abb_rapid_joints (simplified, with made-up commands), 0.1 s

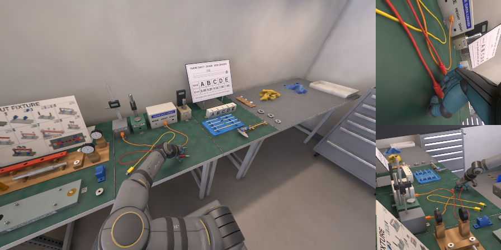R joints -84 58 -86 125 31 34 11, 432 -39 0, -22 -36 -91, 85 -53 0, 13, tips 14 21 90, 14 56 91, 5 37 63. Torso joints 431. Base. Camera 17 123 595, 71 -33 -63, -42 -91 0
MoveAbsJ [-84.0,58.2,-86.2,124.5,31.1,33.8,10.9], v10, fine, tool0;
g_MoveTo 12.6;
Set_thumb [13.9,21.3,90.3];
Set_index [14.4,56.1,91.2];
Set_middle [5.3,36.9,62.6];
Set_torso [430.9];
Set_base [0.0,0.0,0.0];

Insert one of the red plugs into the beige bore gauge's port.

MoveAbsJ [-83.8,58.2,-85.9,124.5,31.2,33.6,10.8], v20, fine, tool0;
g_MoveTo 13.1;
Set_thumb [13.7,20.9,90.4];
Set_index [14.3,56.8,91.7];
Set_middle [5.3,36.9,62.7];
